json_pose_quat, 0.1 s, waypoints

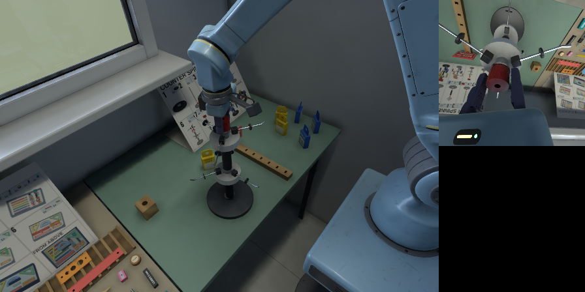R 485 136 333, 0 0 -100, -40 92 0, 41. Base. Camera 126 475 738, 54 -49 -69, -73 -68 -8
{"arm": {"position": [0.485, 0.136, 0.333], "rotation": [0.002, -0.206, 0.979, 0.001], "gripper": 0.041}, "base": [0.000, 0.000, 0.000]}

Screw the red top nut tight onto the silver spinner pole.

{"arm": {"position": [0.475, 0.128, 0.333], "rotation": [0.001, -0.520, 0.854, 0.001]}, "base": [0.000, -0.001, 0.000]}
